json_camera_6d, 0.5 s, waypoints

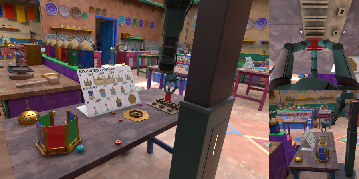R 265 23 1229, -5 96 29, -98 1 -22, 27, tips 0 -22 153, 19 11 153, -19 11 152. Base. Camera 466, 6 -96 -29
{"arm": {"position": [0.265, 0.023, 1.229], "rotation": [0.209, 0.294, -0.933, -0.976, 0.010, -0.216], "gripper": 0.027, "thumb": [0.000, -0.022, 0.153], "index": [0.019, 0.011, 0.153], "middle": [-0.019, 0.011, 0.152]}, "base": [0.000, 0.000, 0.000]}

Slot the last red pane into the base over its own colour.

{"arm": {"position": [0.265, 0.023, 1.229], "rotation": [0.209, 0.294, -0.933, -0.976, 0.010, -0.216], "gripper": 0.010, "thumb": [0.000, -0.013, 0.153], "index": [0.010, 0.006, 0.153], "middle": [-0.012, 0.006, 0.153]}, "base": [0.000, 0.000, 0.000]}
